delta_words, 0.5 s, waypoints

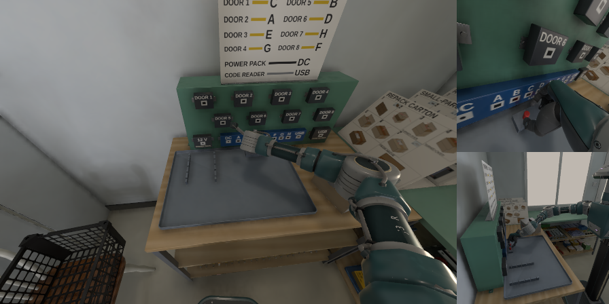R 119 509 581, -13 92 37, 69 -18 70, 17, tips 15 22 124, 16 65 124, 6 44 73, -10 40 65, -22 39 59. Base. Camera 582, 0 69 72, 100 0 0

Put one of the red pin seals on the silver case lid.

R down 7 away 6 tipaway 2 ccw 11 tipright 5 open 1t500502500i499504501m500500502r500500501l500500501 B500500500
